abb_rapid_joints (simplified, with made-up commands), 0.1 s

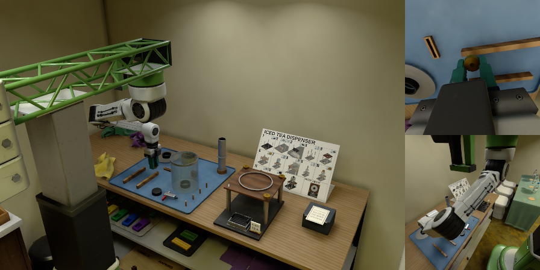R joints -87 73 119 86 -73 -61 82, 661 281 75, 1 0 -100, -100 0 -1, 27. Torso joints 611. Base. Camera -685 -869 1073, 77 47 -42, 51 -86 -2
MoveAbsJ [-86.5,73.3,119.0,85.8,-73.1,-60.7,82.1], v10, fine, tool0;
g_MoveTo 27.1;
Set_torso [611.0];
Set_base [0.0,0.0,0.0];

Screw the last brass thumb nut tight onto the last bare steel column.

MoveAbsJ [-90.6,74.9,118.5,97.9,-69.4,-65.2,59.6], v500, fine, tool0;
g_MoveTo 0.0;
